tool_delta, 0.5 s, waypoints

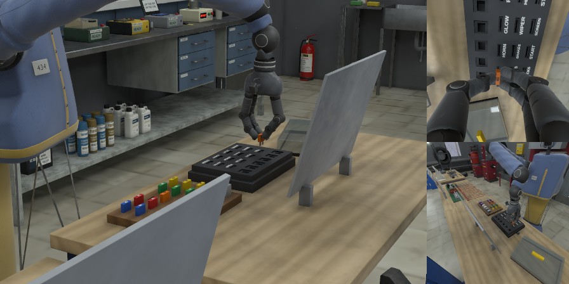R 141 521 1941, -2 100 1, -86 -2 50, 5, tips 0 -14 176, 15 14 178, -15 14 178. Base. Camera 624, 0 27 96, 100 -1 0

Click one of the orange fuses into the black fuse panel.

R498499505500500500495t500505498i500497499m500497499 B500500500
